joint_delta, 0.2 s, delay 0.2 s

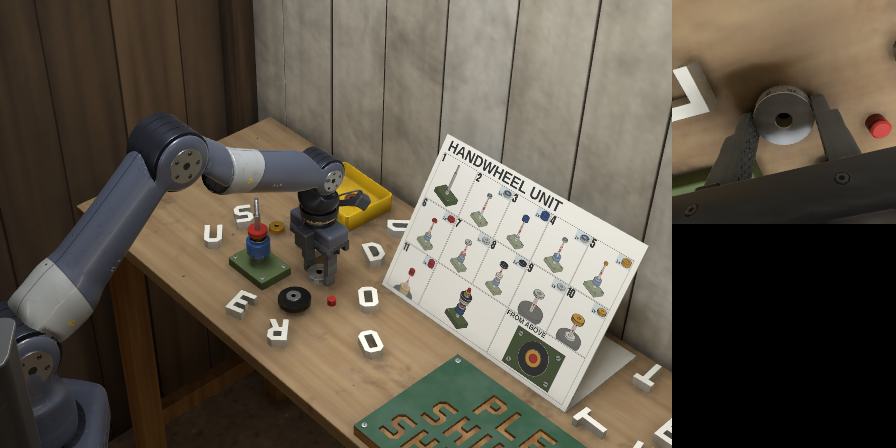R joints 54 59 56 0 65 0, 409 -472 835, 0 1 -100, -81 -59 0, 45. Torso joints 458. Base. Camera -1140 -375 2153, 79 -6 -61, -8 -100 0

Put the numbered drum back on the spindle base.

R500498498499505500490 B500500500
